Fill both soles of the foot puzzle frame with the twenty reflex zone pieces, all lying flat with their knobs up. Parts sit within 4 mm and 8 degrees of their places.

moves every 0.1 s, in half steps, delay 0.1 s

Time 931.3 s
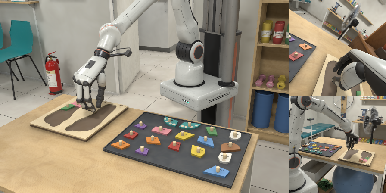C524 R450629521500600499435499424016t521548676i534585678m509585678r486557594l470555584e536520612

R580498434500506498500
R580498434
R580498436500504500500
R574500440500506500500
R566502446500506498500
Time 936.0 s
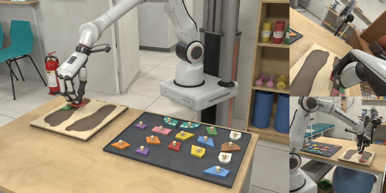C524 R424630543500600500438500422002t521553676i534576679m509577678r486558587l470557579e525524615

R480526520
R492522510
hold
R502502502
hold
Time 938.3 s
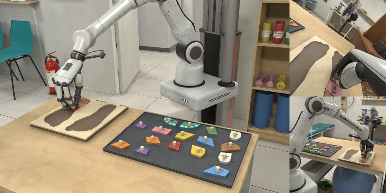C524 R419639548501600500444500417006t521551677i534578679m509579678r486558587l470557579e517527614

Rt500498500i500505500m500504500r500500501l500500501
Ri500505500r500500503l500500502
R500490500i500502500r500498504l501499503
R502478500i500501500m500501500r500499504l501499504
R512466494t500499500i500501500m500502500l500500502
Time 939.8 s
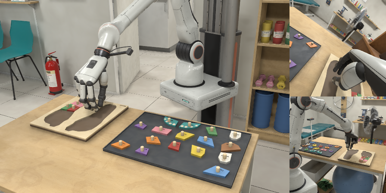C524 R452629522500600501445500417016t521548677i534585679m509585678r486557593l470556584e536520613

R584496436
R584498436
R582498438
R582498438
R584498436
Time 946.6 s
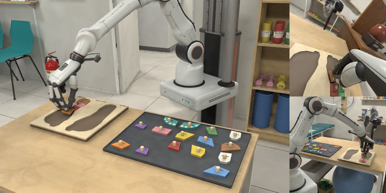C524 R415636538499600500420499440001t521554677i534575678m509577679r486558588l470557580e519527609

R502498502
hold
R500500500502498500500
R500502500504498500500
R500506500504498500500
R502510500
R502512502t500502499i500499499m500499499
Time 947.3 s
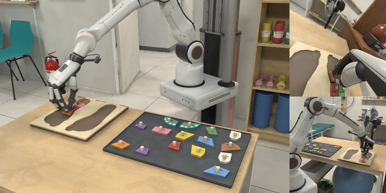C524 R415637538499600502421501438001t521554677i534575678m509577679r486558588l470557580e519528609

R504508504498502500500t500499500i500499500m500499500
R504502506i500501500m500501500
Rt500499500i500502500m500502500
Rt500498500i500503500m500503500
Rt500497500i500503500m500503500
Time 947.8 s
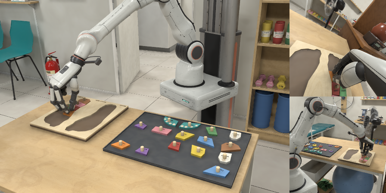C524 R415639539500600501421500439004t521552677i534576678m509579679r486558588l470557580e519528609

Rt500495500i500508500m500506500r500500502l500499502
Rt500498500i500506500m500504500r500500503
R502494500l500500502
R502484500t500501499m500500499r499500503l500500502
R506470498t500499499i500502499m500501499l500500502
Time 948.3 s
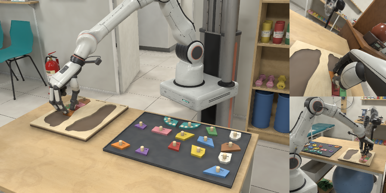C524 R415638539500600501421501439014t521549677i534583678m509584679r486558591l469556582e519528609

R516458488i500502500r500499502
R532460472500498500500l501499501
R552472454500496500500
R566484440500494500500
R574492434
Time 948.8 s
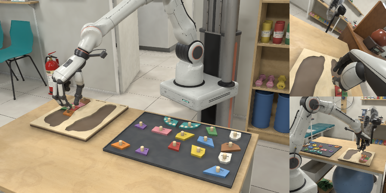C524 R424630531499600501422500438017t521548676i534586678m509585678r486557594l470555584e524525609

R578496430500496498500
R580500430500494498500
R578498430
R580498430498496500500
R578498430498494500500
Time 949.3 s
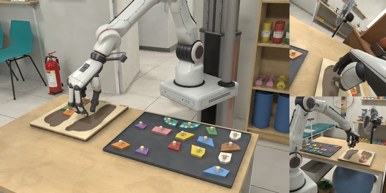C524 R445629512499600502424500435017t521547676i534586678m509585678r486557594l470555584e532524605

R578498432498494498500
R578498430498494498500
R578498432
R578498432498496498500
R578498432498494498500
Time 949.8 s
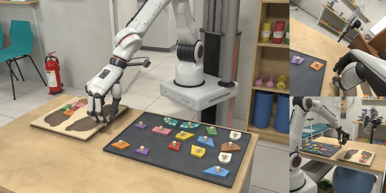C524 R466629492499600501427500432017t521547676i534586678m509585678r486557594l470555584e537524600

R576498432500494498500
R576498432498494500500
R574500434
R570500440498496498500
R558504450498496498500
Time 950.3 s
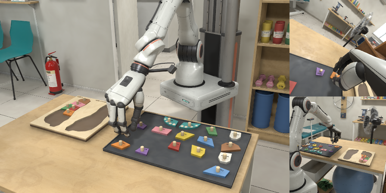C524 R486630473499600500430500428017t521547676i534586678m509585678r486557594l470555584e541527591

R546512460498496500500
R532518472
R518518486
R508514496498498498500
hold
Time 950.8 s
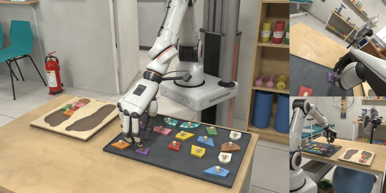C524 R496634464499600500432500427017t521547676i534586678m509585678r486557594l470555584e543531584

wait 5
R500498504
hold
hold
hold
R500510502
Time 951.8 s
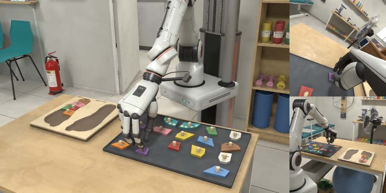C524 R496634464500600500432500426017t521547676i534586678m509585678r486557594l470555584e543531584

R500522502t500502500i500496499m500498500
R500524502t500504500i500494499m500495500
R502516502t500504500
R502508502t500504500i499496500m500495500
R500500502t500504500i499496500m500495500
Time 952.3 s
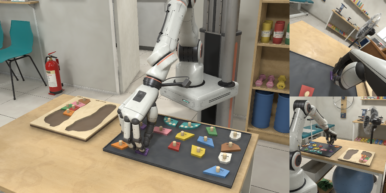C524 R496639464500600500432500426009t521551676i534580677m509581678r486557594l470555584e542532582

Rm500495500
R500494502t500499500i500496500m500499500
R500486502t500502499i500501500m500499499
R498474504t501504499i500501500r500501497l500501498
R488462512t501505499m500498499r500500496l500501497
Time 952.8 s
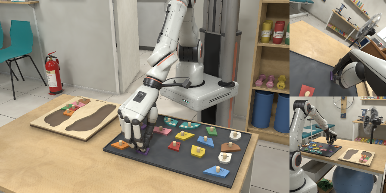C524 R496639464500600500432500426004t521552677i534576678m509577678r486557594l470555584e542532582

R476456522i500499499r500500496l501501497
R458462540t500502499i500498499r500501497l501501497
R440472556
R426484566r499501498
R422494568
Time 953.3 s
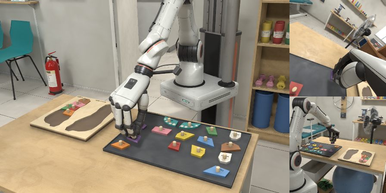C524 R487630472500600500432500426002t522553676i534578677m509577678r486558588l470557580e541528590

R422498570
R420498572
R420496572
R420498572
R420496570
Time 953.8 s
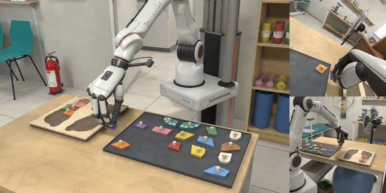C524 R465629491500600500432500426003t522553676i534578677m509577678r486558588l470557579e536525599

R422498570502502502500
R422498572
R422498572
R422498572
R422500572
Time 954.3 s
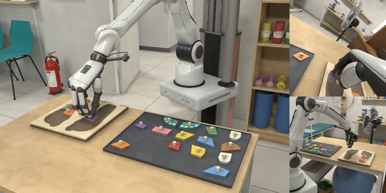C524 R443629509500600500432500427003t522553676i534577677m509577678r486558588l470557579e530525604

R420498570
R420496570500500502500
R422498572t499503500m500499500
R424500570
R430502564
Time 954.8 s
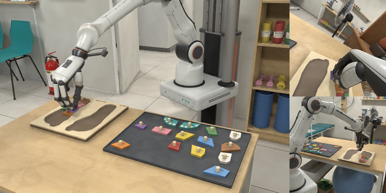C524 R422629528500600500432500426003t522553676i534577677m509577678r486558588l470557579e521527608

R438508556
R450516544
R464524534
R482524520
R492520510
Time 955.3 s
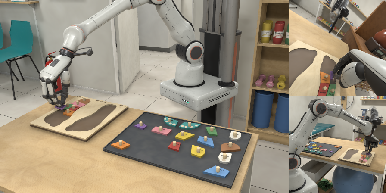C524 R406633542500600500432500426002t521554677i534578677m509577678r486558588l470557579e512531610

hold
hold
R502496500
hold
hold
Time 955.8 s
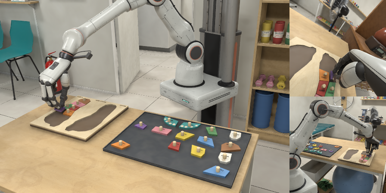C524 R405636543500600500432500427002t521554677i534578677m509577678r486558588l470557579e511532610

hold
R502498500
hold
R502498500500498500500
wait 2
R500500500500494500500
R500504500500490500500
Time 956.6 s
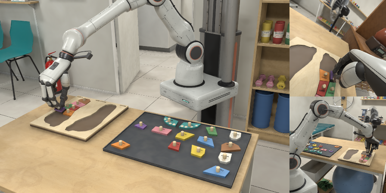C524 R405636543500600500433500426002t521554677i534578677m509577678r486558588l470557579e511532610

R500510502500492500500
R502512502t500502499
R504510506500502500500t500501500i500499500m500499500
R504506510500504500500t500499500i500501500m500501500
R504502508t500499500i500502500m500502500
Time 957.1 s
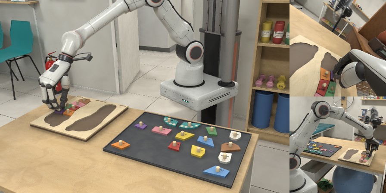C524 R405638543500600501436500423003t521554677i534578678m509577678r486558588l470557579e509533610

R502498504500502500500t500498500i500503500m500503500
Rt500497500i500503500m500503500
Rt500497500i500503500m500504500r500500501
Rm500504500r500500503l500499502
R502494502
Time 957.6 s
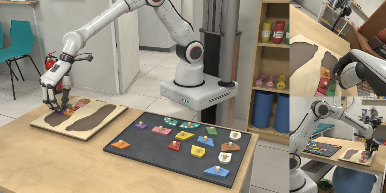C524 R406639544500600501435500424010t521550677i534581678m509581678r486558588l470557579e510533610

R502482502r500500503l500500502
R506470498t500498500i500502501m500502500r500500503l500500502
R518460488l500500502
R540460476500498500500i500502500r500499502
R564470462l501499501
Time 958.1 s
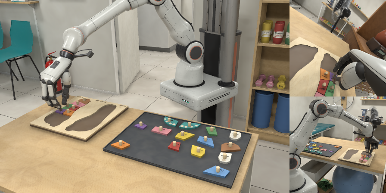C524 R407633543500600500435500424015t521548677i534584678m509585678r486558592l469556583e512531611

R580484454l501499501
R590494448500498500500
R592496446
R592498444500498498500
R592498446500498498500
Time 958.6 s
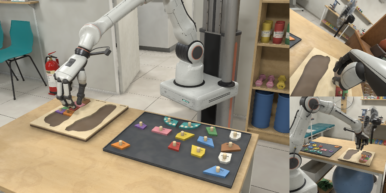C524 R428629530499600500436499423016t521548677i534585678m509586678r486557594l470555584e526524611

R592498446
R592498446500498498500
R592500446500496498500
R592498444
R592498444
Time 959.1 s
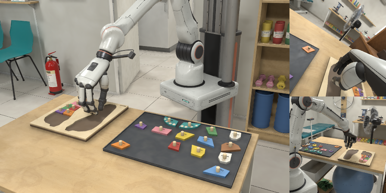C524 R453629515499600501437500422016t521548677i534585678m509586678r486557594l470555584e536521610

R592496446498498498500
R594498446
R592498446
R592500446500498498500
R594498446
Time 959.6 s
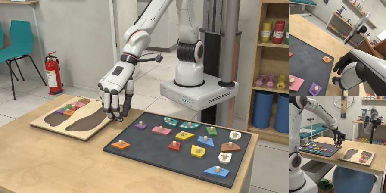C524 R478629499499600500438500421016t521548677i534585678m509586678r486557594l470555584e543520608

R592498448498498498500
R594498446498496498500
R592500446
R592498446
R592498446
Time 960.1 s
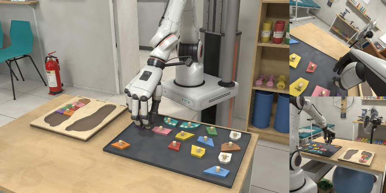C524 R504629484499600500440500420016t521548677i534585678m509586678r486557594l470555584e548521602

R592498446498498498500
R592498446498496498500
R588498450
R582502454500498500500
R568506460500498500500
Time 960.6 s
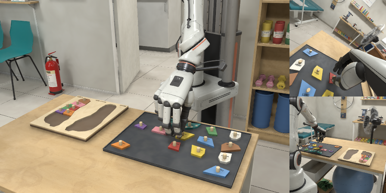C524 R529629468499600500441500419016t521548677i534585678m509586678r486557594l470555584e553525593

R554510468
R540516478498498498500
R524518488
R508514496
R502506502
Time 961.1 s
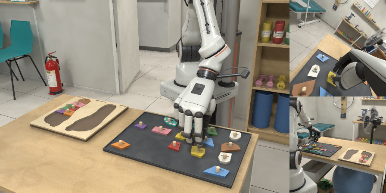C524 R542633460499600500442500419016t521548677i534585678m509586678r486557594l470555584e557529585

hold
hold
hold
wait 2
R498498502
hold
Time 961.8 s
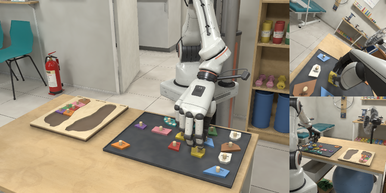C524 R542634460500600500442500419016t521548677i534585678m509586678r486557594l470555584e557529585

hold
hold
R500510502
R500524502t500503500i500498500m500496499
R500526502t500505500i500496500m500494499
R500516502t500505500i500496500m500494500
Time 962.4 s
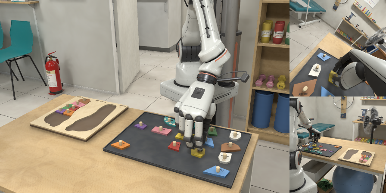C524 R542637460500600500442500419015t521548677i534584678m509585678r486557594l470555584e557529584

Rt500505500i500495500m500495500
Rt500505500i500495500m500495500
R500498502t500505500i500495500m500495500
R500498502t500502500i499499500m500499500
R498488502t501504498i499499499m499499499r500501498l501501498
